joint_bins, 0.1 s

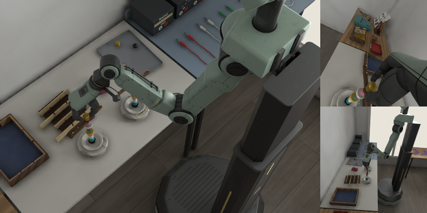R joints -35 16 118 19 -101 -22, 453 363 255, -1 0 -100, 40 92 -1, 15, tips 19 32 149, 22 80 150, 8 53 85, -13 50 75. Torso joints 701. Base. Camera -325 785 1726, 35 -38 -85, -71 -70 2

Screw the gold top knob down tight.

128 128 128 128 128 128 22 123 131 128 133 125 128 128 128 128 128 128 128 128 128 128 128
